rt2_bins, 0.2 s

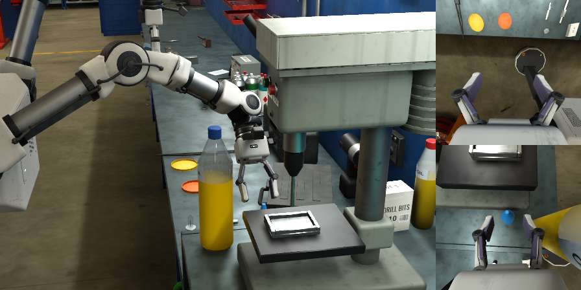R 679 -216 302, 5 -64 -77, -100 -7 0, 58. L 483 431 506, 0 0 -100, 0 -100 0, 96. Camera 416 -1383 909, 13 92 -37, 99 -15 -2

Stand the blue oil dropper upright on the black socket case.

0 128 125 119 125 128 128 101 128 128 128 128 128 128 0
